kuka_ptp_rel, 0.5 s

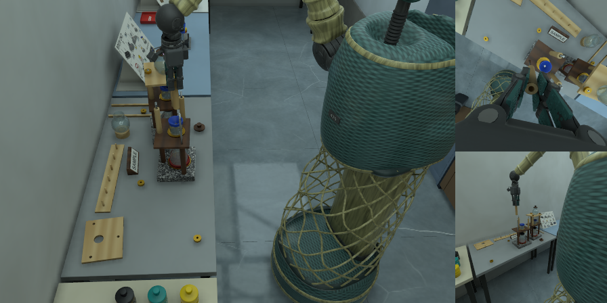R joints 160 15 4 110 -22 -53 19, 672 -295 1228, 0 -3 -100, -12 -99 3, 17. Torso joints 715. Base. Camera 993 786 1972, -32 -65 -69, -91 42 2

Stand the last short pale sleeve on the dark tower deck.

PTP_REL {A1 -0.23, A2 -0.08, A3 -0.49, A4 1.75, A5 -0.31, A6 2.03, A7 0.29}
GRIP(8.6)
